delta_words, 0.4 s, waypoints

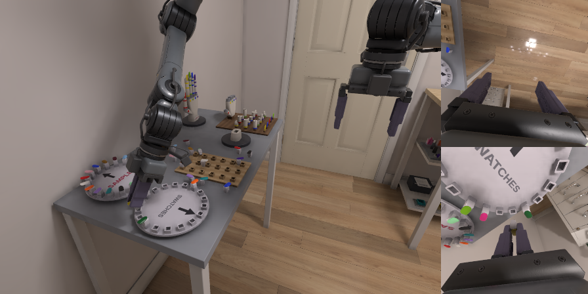R -218 394 469, -40 88 -27, 56 0 -83, 13. L 308 212 487, 0 100 0, 92 0 -40, 94. Base. Camera 477, -1 47 88, 100 2 0

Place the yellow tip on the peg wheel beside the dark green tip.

R right 1 down 3 tipaway 0 close 13 L right 0 B500500500
